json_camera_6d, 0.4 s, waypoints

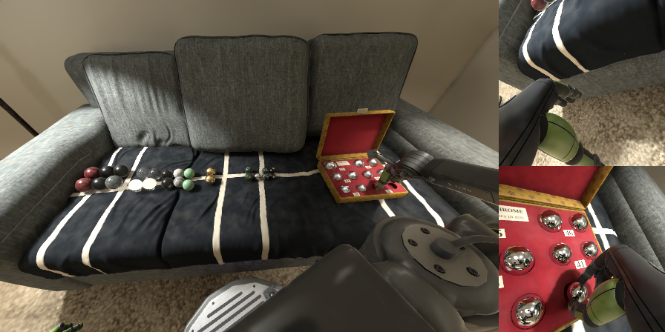R 521 73 666, 1 72 70, 64 -54 55, 15, tips 15 26 124, 15 68 125, 7 45 63, -10 43 56, -22 42 51. L -425 460 398, 0 71 71, 50 61 -61, 96, tips 15 12 123, 21 -106 124, 4 -106 125, -13 -107 122, -28 -104 102. Base. Head -30 45. Camera 580, 0 -71 -71
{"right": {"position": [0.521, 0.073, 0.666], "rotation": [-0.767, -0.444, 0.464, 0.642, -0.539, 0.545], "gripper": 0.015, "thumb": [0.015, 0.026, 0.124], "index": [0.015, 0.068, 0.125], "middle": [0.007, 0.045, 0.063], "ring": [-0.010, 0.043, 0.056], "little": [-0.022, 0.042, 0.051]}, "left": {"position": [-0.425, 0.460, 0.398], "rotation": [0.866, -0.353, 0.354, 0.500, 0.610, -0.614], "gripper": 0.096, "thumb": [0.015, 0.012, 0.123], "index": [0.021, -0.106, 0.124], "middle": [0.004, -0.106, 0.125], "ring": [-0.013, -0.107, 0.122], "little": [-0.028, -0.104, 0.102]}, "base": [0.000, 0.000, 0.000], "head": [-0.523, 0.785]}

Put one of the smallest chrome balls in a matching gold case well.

{"right": {"position": [0.521, 0.076, 0.670], "rotation": [-0.767, -0.445, 0.463, 0.642, -0.540, 0.544], "gripper": 0.019, "thumb": [0.015, 0.023, 0.124], "index": [0.014, 0.071, 0.125], "middle": [0.007, 0.045, 0.062], "ring": [-0.010, 0.043, 0.056], "little": [-0.022, 0.042, 0.050]}, "left": {"position": [-0.425, 0.460, 0.398], "rotation": [0.866, -0.354, 0.353, 0.500, 0.611, -0.614], "gripper": 0.096, "thumb": [0.015, 0.012, 0.123], "index": [0.021, -0.106, 0.124], "middle": [0.004, -0.106, 0.125], "ring": [-0.013, -0.107, 0.122], "little": [-0.028, -0.104, 0.102]}, "base": [0.000, 0.000, 0.000], "head": [-0.523, 0.785]}
